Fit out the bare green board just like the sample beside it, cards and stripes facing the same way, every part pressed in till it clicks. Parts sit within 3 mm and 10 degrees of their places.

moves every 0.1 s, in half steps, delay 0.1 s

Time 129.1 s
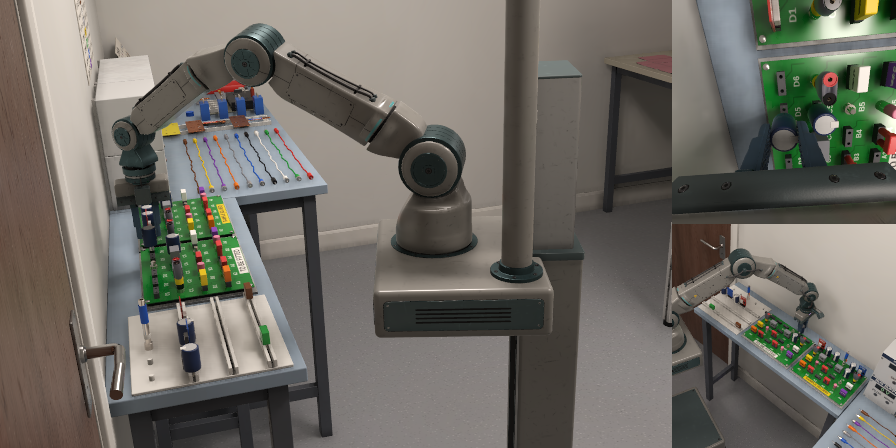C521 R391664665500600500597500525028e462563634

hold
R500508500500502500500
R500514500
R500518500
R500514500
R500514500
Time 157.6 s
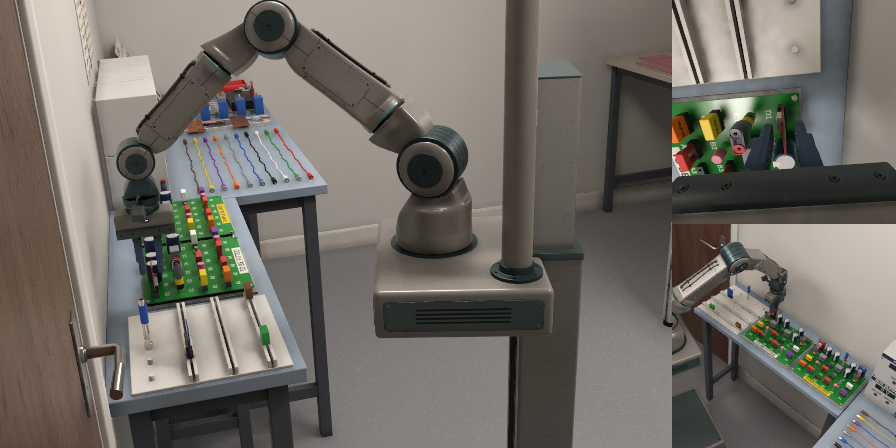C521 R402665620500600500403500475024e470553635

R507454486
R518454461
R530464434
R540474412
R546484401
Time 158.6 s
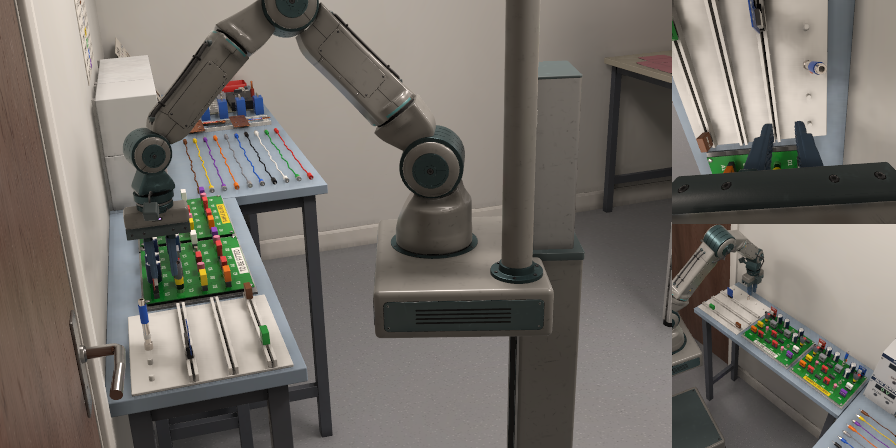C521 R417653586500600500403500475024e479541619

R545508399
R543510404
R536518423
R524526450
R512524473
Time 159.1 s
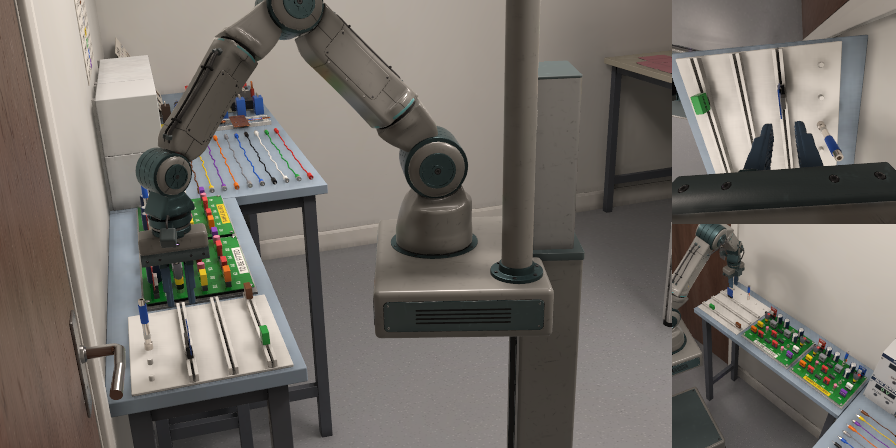C521 R429656562500600501403500475024e480540606

R504514489
hold
hold
hold
hold
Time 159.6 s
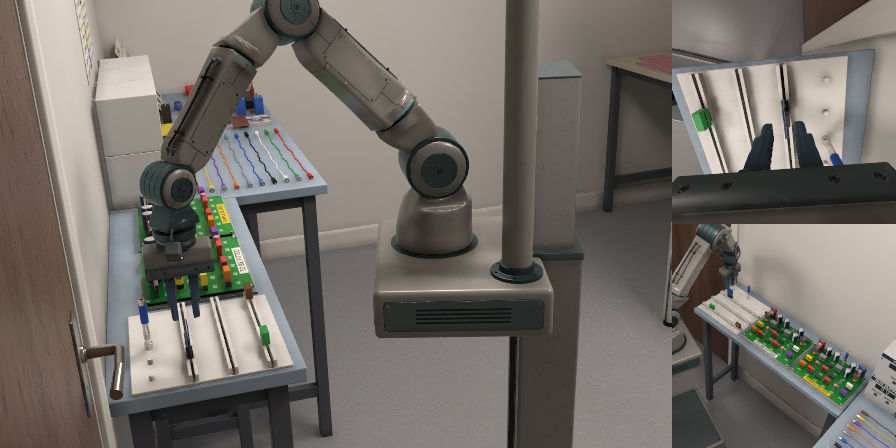C521 R431659559500600500403500475024e479542603

R500512500500498500500
R501524502
R499536503
R498536501
R500530500
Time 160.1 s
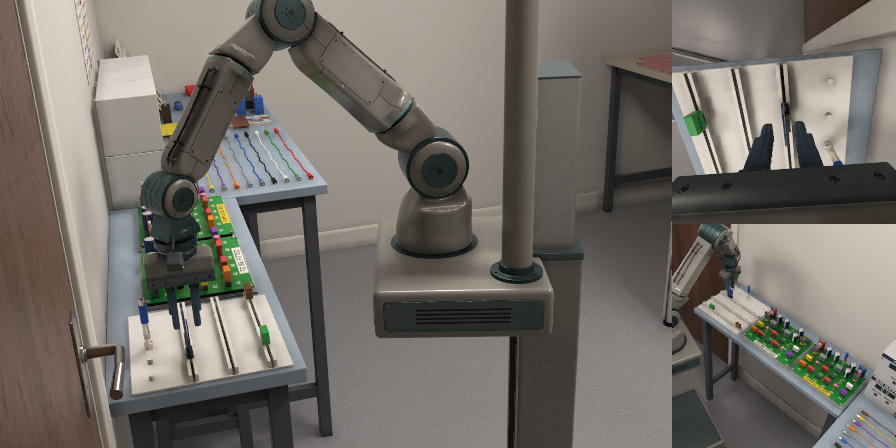C521 R430664559500600500403500475024e477544603

R502520499
hold
R500502500
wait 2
R498500501498500501476
hold
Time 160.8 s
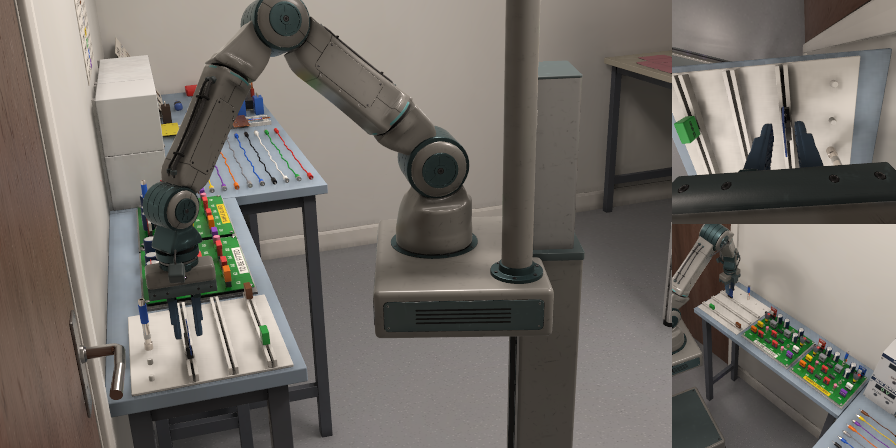C521 R431668559500600500403500474024e474546601

R500500500500500500500
hold
R500488500
R499470503
R495446513500504500500
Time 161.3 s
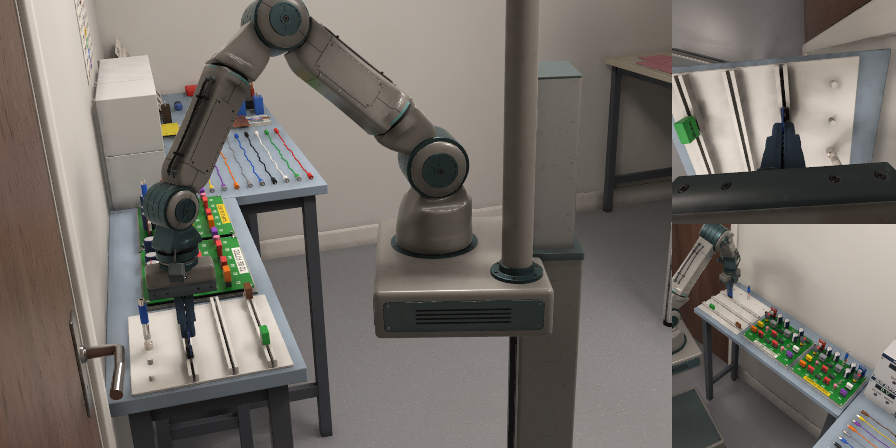C521 R430667559500600500403500474001e475546602

R490426531500510500500
R481422556500524500500
R474432579500540500500
R467448593500554500500
R464462601500566500500
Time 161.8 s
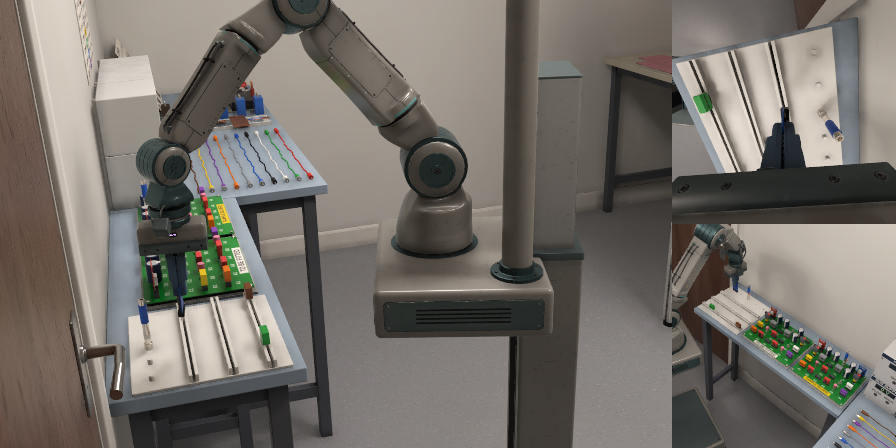C521 R427651569500600500400500491001e483537609

R465476603499576498500
R464488606499584498500
R462496606500592500500
R463500608500596500500
R463500608500600500500
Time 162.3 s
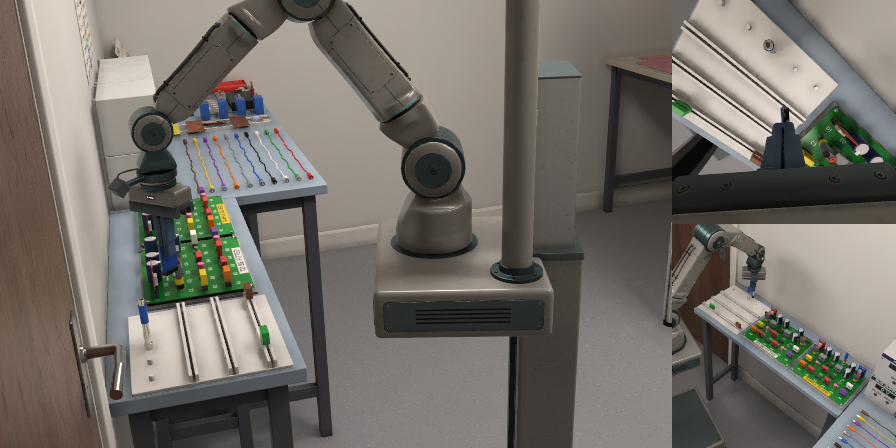C521 R417645596500600500418500557001e486535616

R463500608500602500500
R462500606501604502500
R462500607501604502500
R463500608500604500500
R463500608500602500500
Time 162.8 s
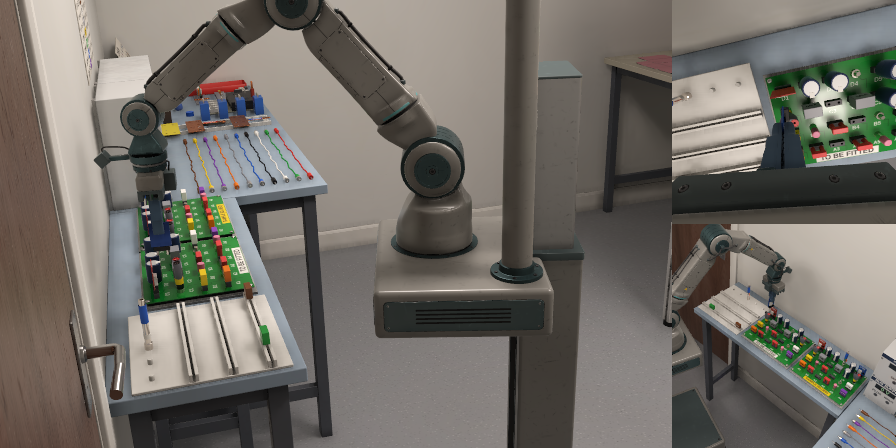C521 R407645623500600500496500600001e482539620

R463500608500598500500
R462500606500594500500
R462504606500588500500
R464508606501580502500
R464512606501570502500
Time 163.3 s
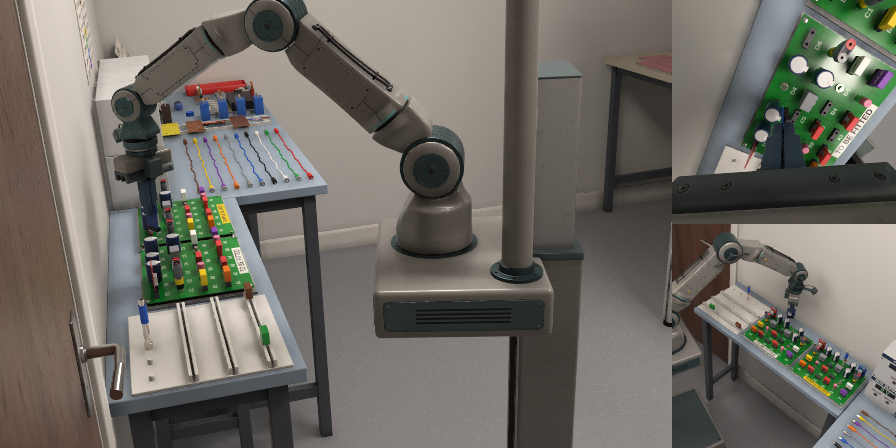C521 R397645651501600500574500567001e472548626

R465516603500560500500
R470526585500546500500
R479540557501526502500
R490548531501510502500
R495550513
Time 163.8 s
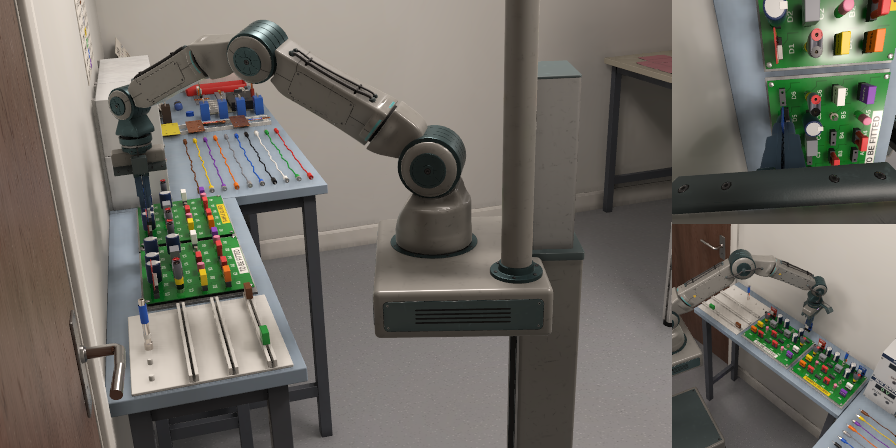C521 R389651674500600500597500526001e463563636

R499540503
R499522498
hold
R500500500
hold
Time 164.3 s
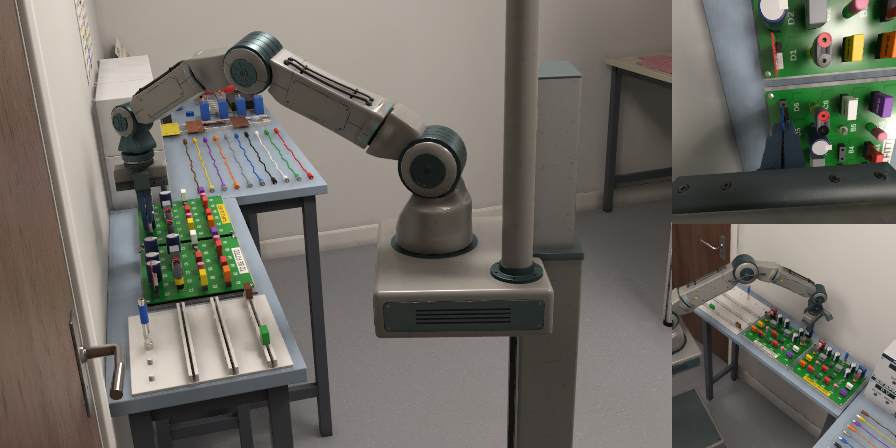C521 R388659676500600500597500525001e461568638

hold
R498508501500502500500
R496516500
R497520499
R500516500
R500514500
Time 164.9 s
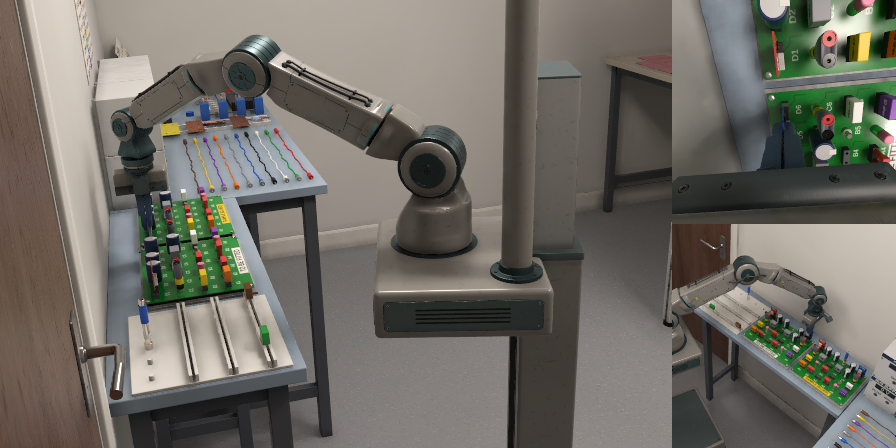C521 R388662676500600500597500524001e460569638

R500514500
R500516500
R500520500
R500524500
R500524500
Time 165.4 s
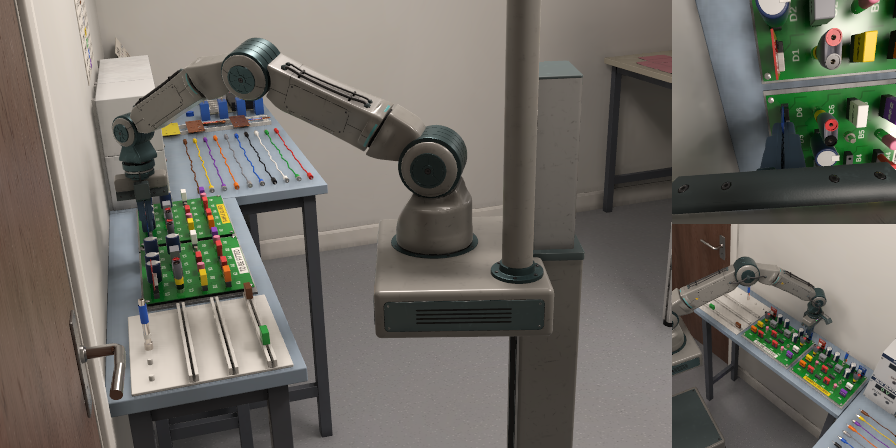C521 R388665676500600500597500524001e459571638

R500524500
R500516500
R502506499
R502498499
R502496499
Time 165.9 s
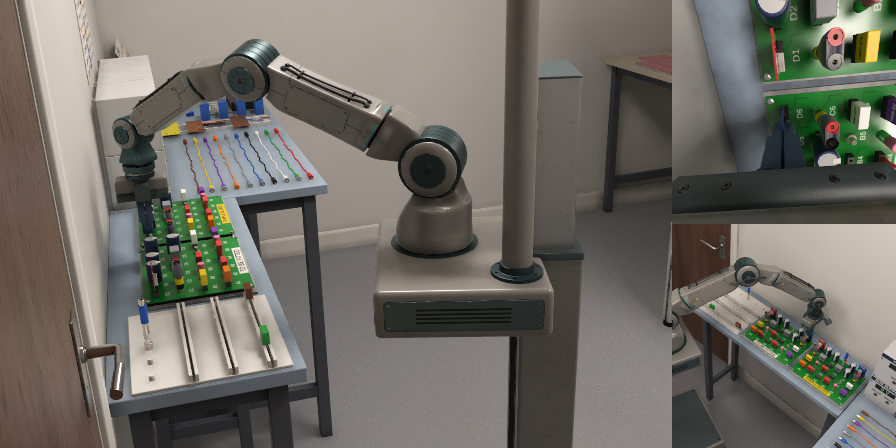C521 R388666676500600500597500524001e459572639

hold
hold
R500496500500500500525
hold
hold
hold
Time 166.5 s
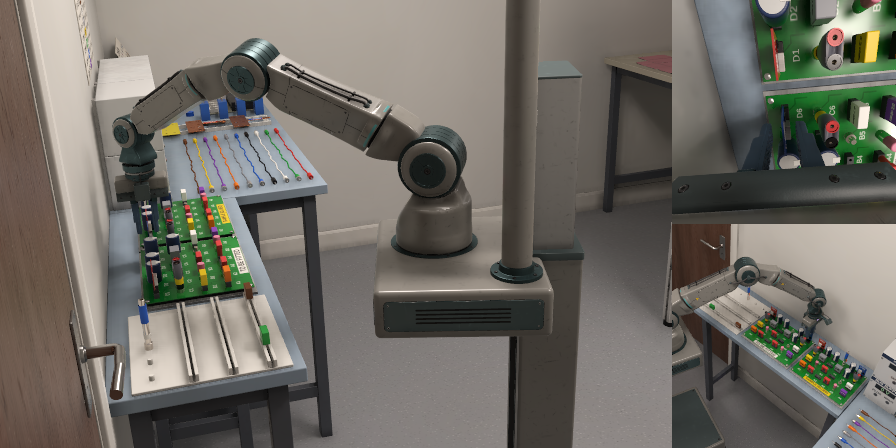C521 R388665676500600500597500524026e459571638

R500488500
R502464499
R504442483
R508432459
R514438428
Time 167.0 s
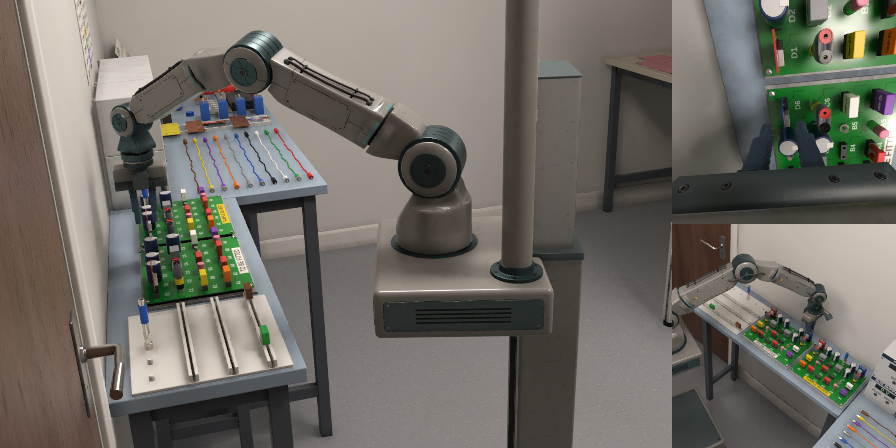C521 R388657674500600500597500524026e461567637

R520450406
R522466392
R522478387
R522488386
R524494385
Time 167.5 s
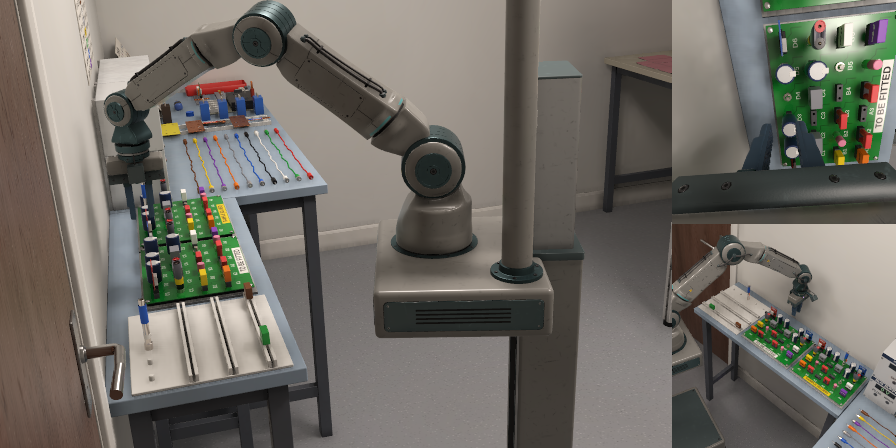C521 R393647648500600500597500524026e468552623

R524498385
R524498385
R523500383
R523500383500498500500
R523500383
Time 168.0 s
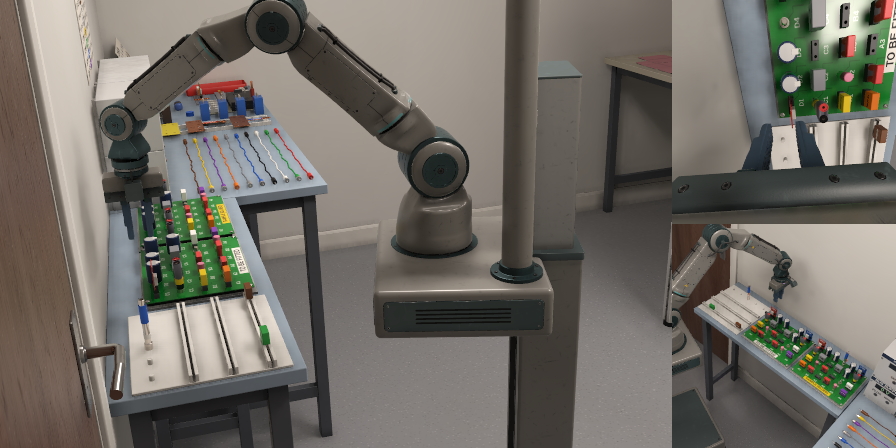C521 R400647618500600500597500524026e475545608

R523500385
R523502385
R523504385
R522508387
R521512390
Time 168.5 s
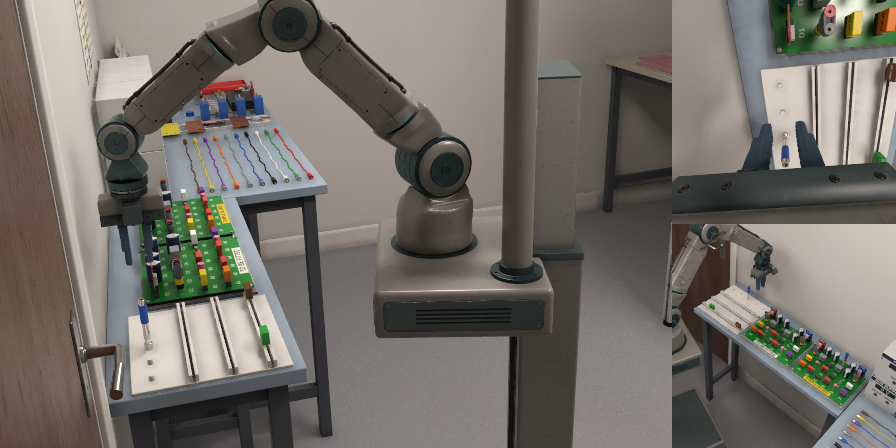C521 R406647588500600501597500525026e480542594

R517518409
R511524441
R505524472
R502514490
hold
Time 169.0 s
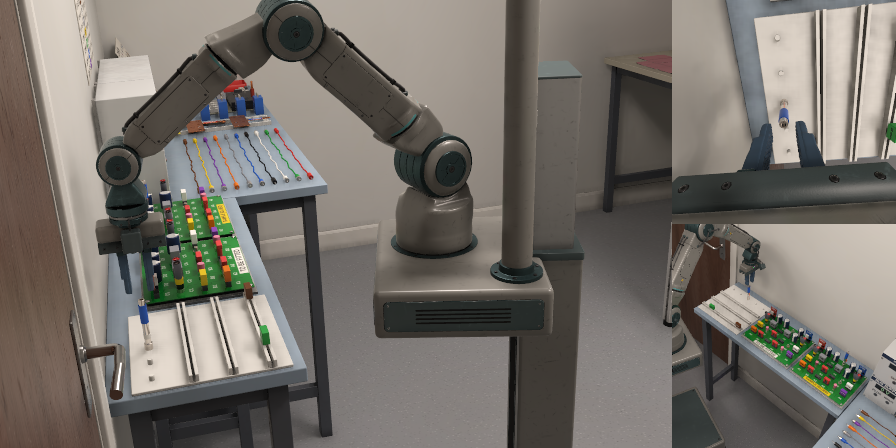C521 R409652571500600501597500525026e481545585

hold
hold
R498520501
R498540501
R499554503499498498500
R499554503
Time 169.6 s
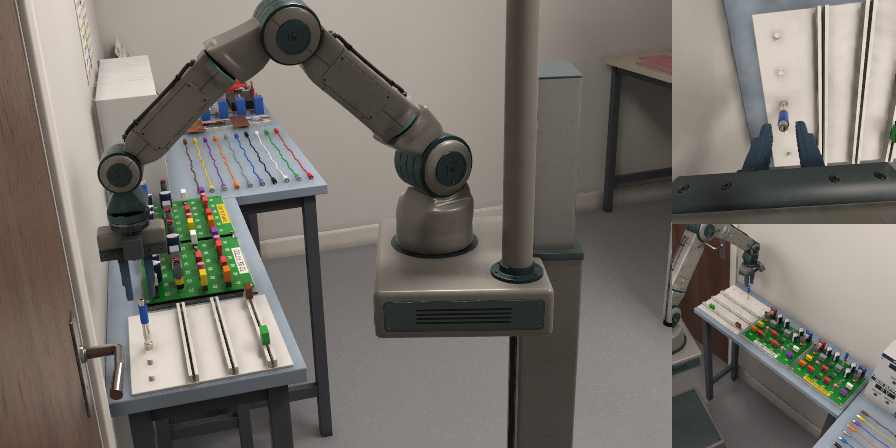C521 R409657571500600501597500525026e479546584

R501548502
R500534500
R500518500
hold
hold
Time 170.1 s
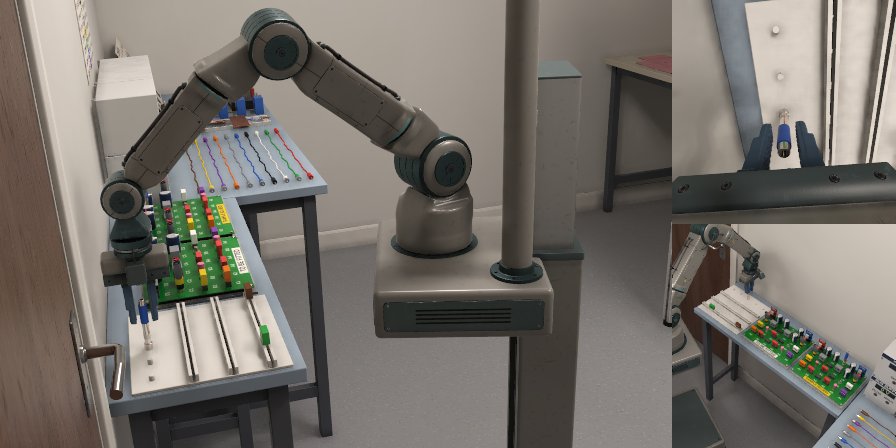C521 R409667572501600500597499526026e475551583

hold
R500500500500500500474
hold
hold
hold
R500488500
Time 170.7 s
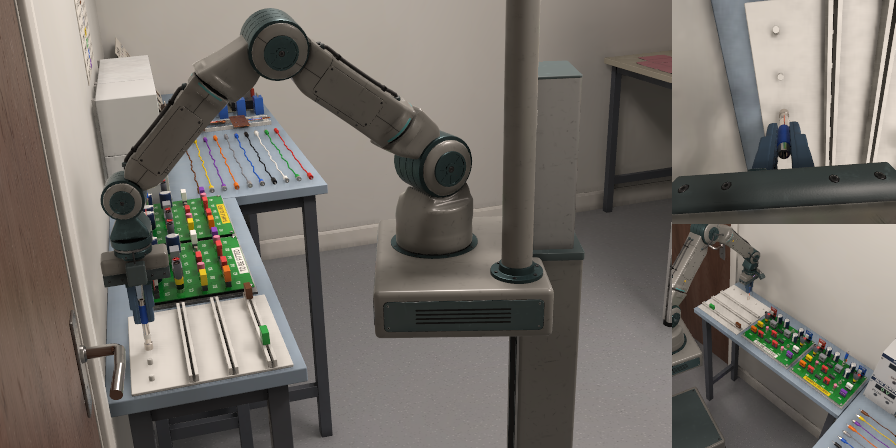C521 R409667572501600500597499526012e475551583

R500468500
R498444514
R496424535
R490420561
R486428583
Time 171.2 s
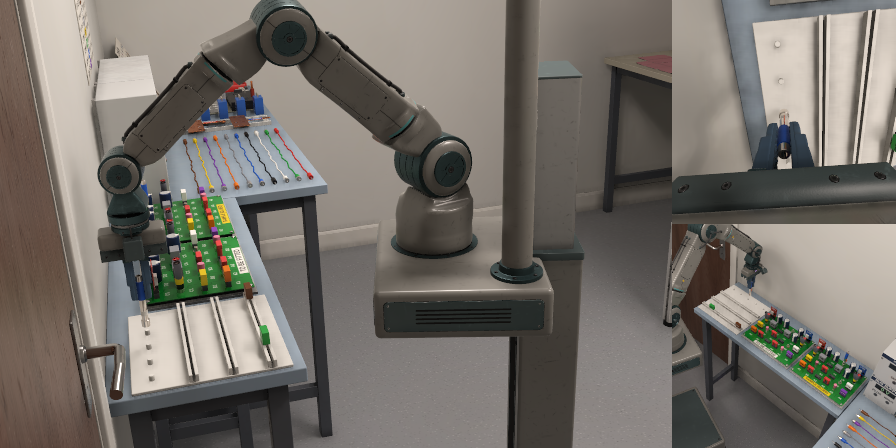C521 R408655576500600500597500526012e479546586

R483446599500502500500
R480462607
R479476612
R479488612
R480496614
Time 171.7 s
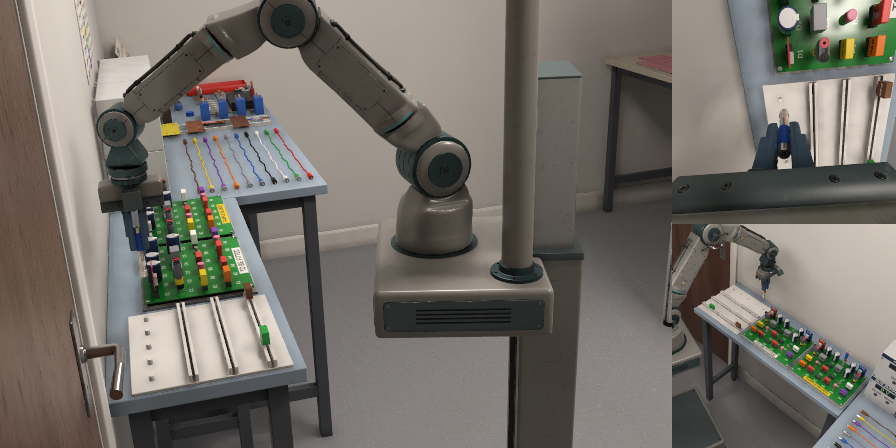C521 R403643602500600500597500525012e480541598

R480498614
R480502614
R480504614
R480510614
R480516614
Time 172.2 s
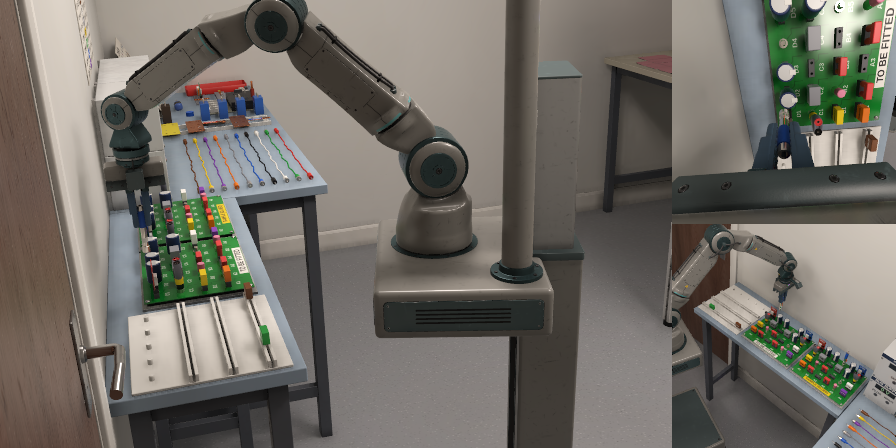C521 R398644632500600500597500525012e475545611

R482526604
R484534588501502502500
R489542559
R495548528
R499540507
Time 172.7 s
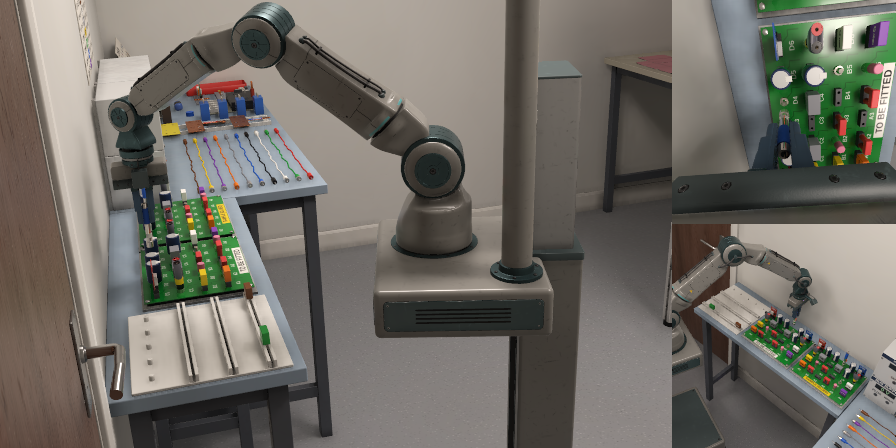C521 R394652654500600500597500524012e467553624

R499522498
hold
hold
hold
R503508501
R503514501
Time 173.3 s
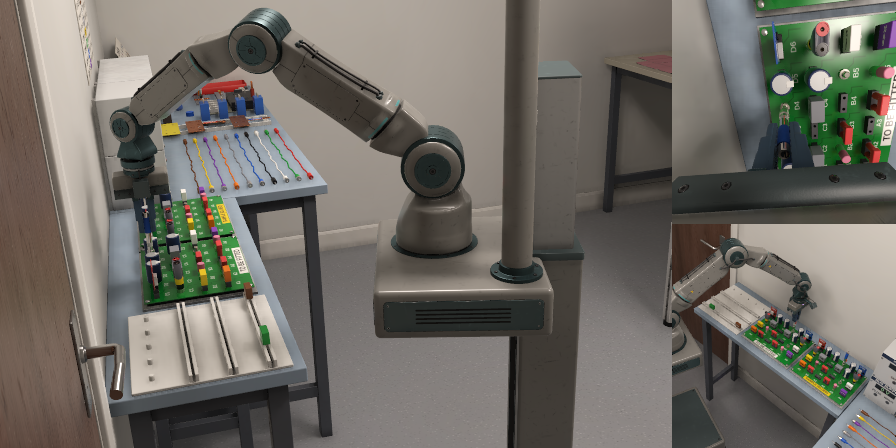C521 R394657654500600500597500524012e466556624

R503518501
R500516500
R500514500
R500514500
R500514500
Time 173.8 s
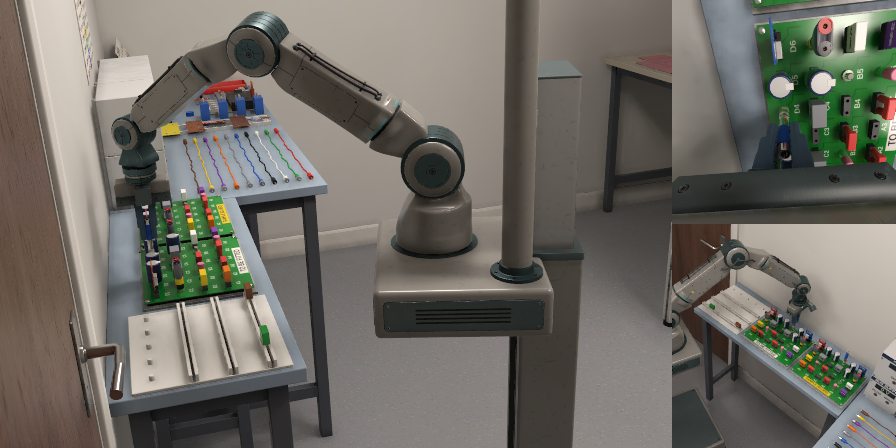C521 R394661654500600500597500524012e464557625

R500514500
R500514500
R500518500
hold
hold
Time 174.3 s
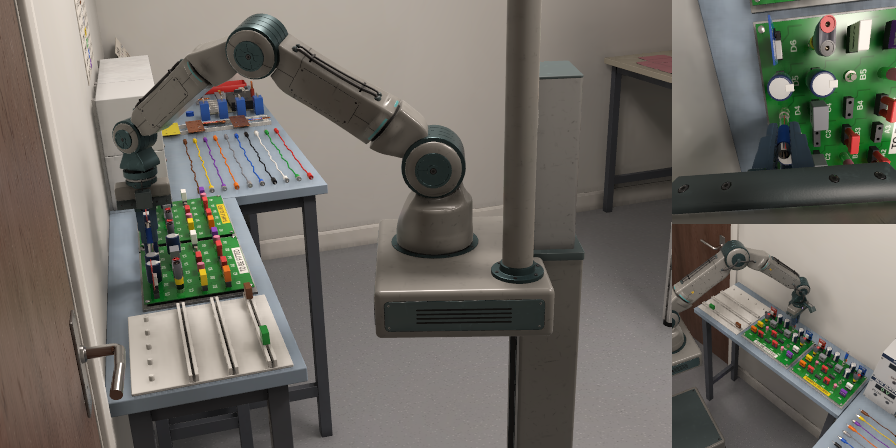C521 R394663654500600500597500524012e464558625

R502506499
R502498499
R502496499
hold
hold
R502496499500500500540
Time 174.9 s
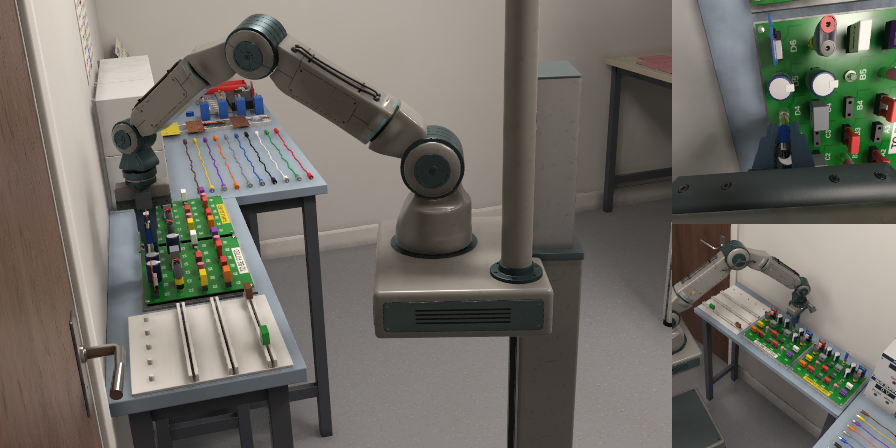C521 R394663654500600500597500524012e464558625

R502496499500500500540
R502496499500500500540
hold
hold
hold
R501488502
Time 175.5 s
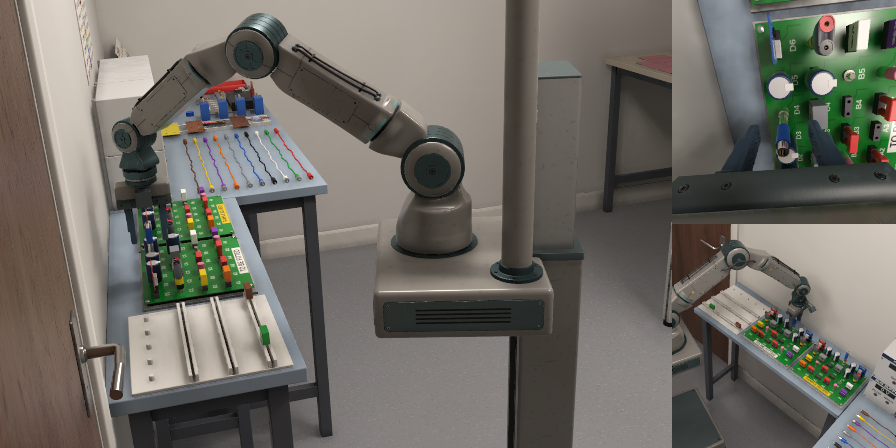C521 R394662654500600500597500524054e464558625

R499464503
R500434500
R505406496
R516394486
R533394475
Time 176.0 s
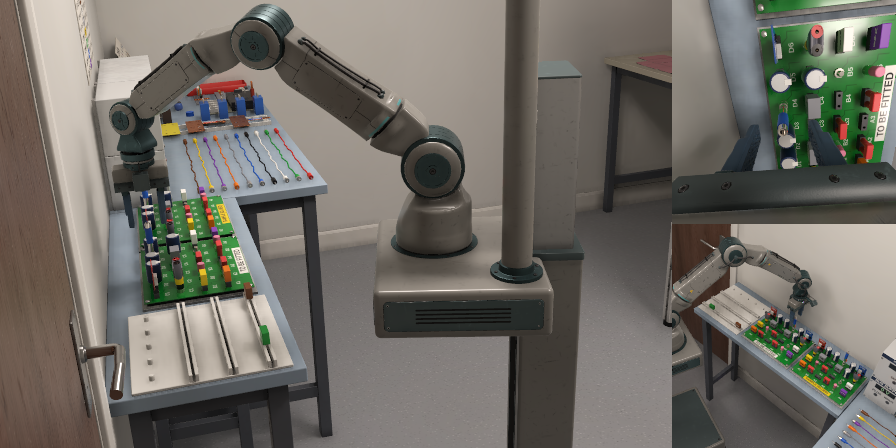C521 R394650654500600500597500524054e468553624

R552408460
R569426448
R577446442
R578464439
R567480449
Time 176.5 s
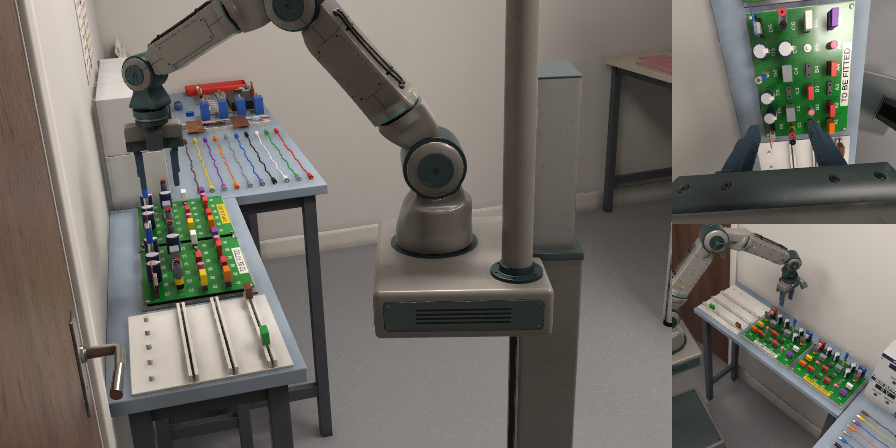C521 R408628643499600500597501524054e486536617

R547490464
R526498480
R511500491
hold
hold
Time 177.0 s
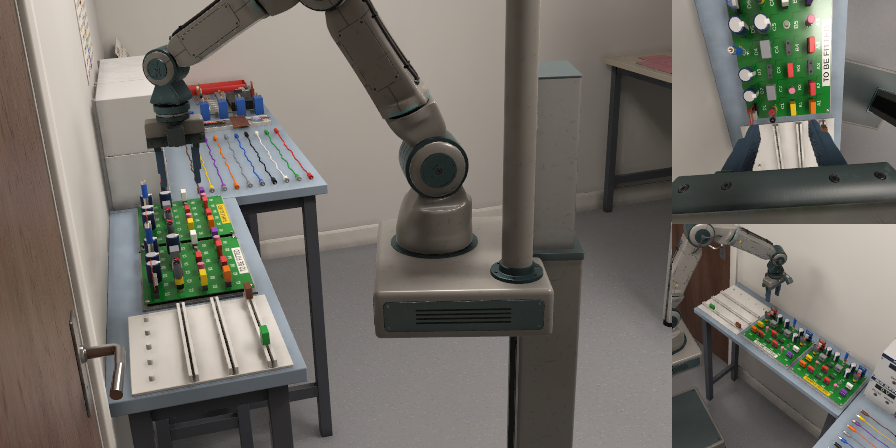C521 R419625635500600500597500524054e496529613

hold
hold
hold
hold
hold
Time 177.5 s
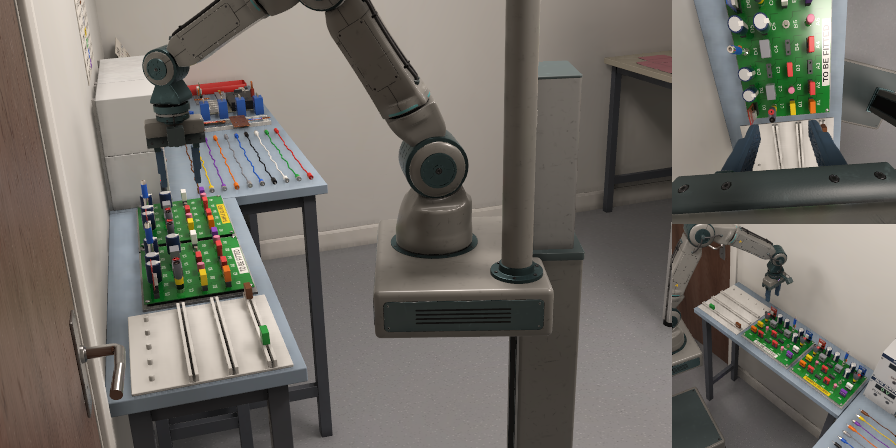C521 R419625635500600500597500524054e496529613

hold
hold
hold
hold
hold
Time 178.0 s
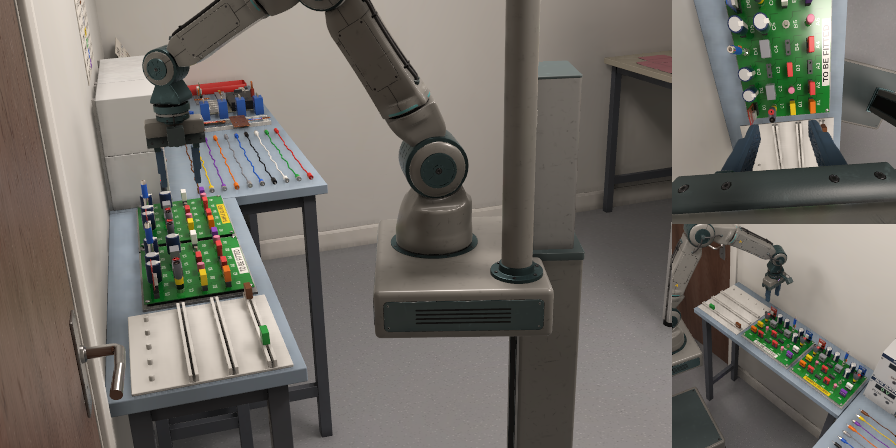C521 R419625635500600500597500524054e496529613

done
